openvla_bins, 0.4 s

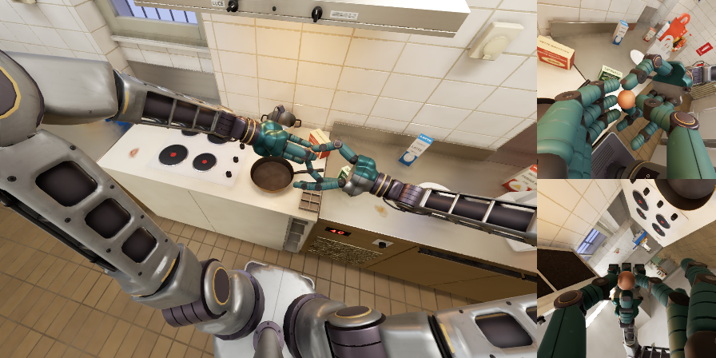R 182 -87 774, -82 -43 38, -37 90 22, 34, tips 0 -33 231, 37 125 232, 0 29 234, -37 125 232. L 147 -99 765, 84 22 50, 41 36 -84, 36, tips 0 33 231, 37 -26 234, 0 -31 235, -37 -26 234. Camera 1879, 0 -56 -83

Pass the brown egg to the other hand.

128 128 128 128 128 128 48 128 122 129 128 128 128 128 136 130 128 128 128 128 128 128 128 128 128 27 128 128 128 128 128 128 128 128 128 128 128 128
